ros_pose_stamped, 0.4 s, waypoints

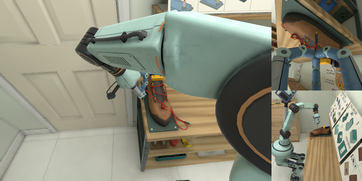R 437 145 952, 15 -56 -82, 99 14 9, 0, tips 0 -12 132, 5 1 134, -6 2 133. Base. Head -5 46. Camera 91 203 1305, 70 -6 -72, -8 -100 0
pose: {position: {x: 0.4374, y: 0.1446, z: 0.9519}, orientation: {x: 0.633, y: 0.712, z: -0.165, w: 0.255}}
gripper: {position: 0.0000}
thumb: {thumb_x: 0.0000, thumb_y: -0.0117, thumb_z: 0.1319}
index: {index_x: 0.0050, index_y: 0.0008, index_z: 0.1340}
middle: {middle_x: -0.0059, middle_y: 0.0016, middle_z: 0.1331}
base: {forward: 0.0000, left: 0.0000, turn_left: 0.000}
head: {pan: -0.082, tilt: 0.799}

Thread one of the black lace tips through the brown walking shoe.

pose: {position: {x: 0.4540, y: 0.1400, z: 0.9775}, orientation: {x: 0.612, y: 0.780, z: 0.006, w: 0.129}}
gripper: {position: 0.0002}
thumb: {thumb_x: 0.0000, thumb_y: -0.0086, thumb_z: 0.1299}
index: {index_x: -0.0030, index_y: -0.0021, index_z: 0.1279}
middle: {middle_x: 0.0011, middle_y: -0.0004, middle_z: 0.1281}
base: {forward: 0.0001, left: 0.0000, turn_left: 0.000}
head: {pan: -0.085, tilt: 0.799}
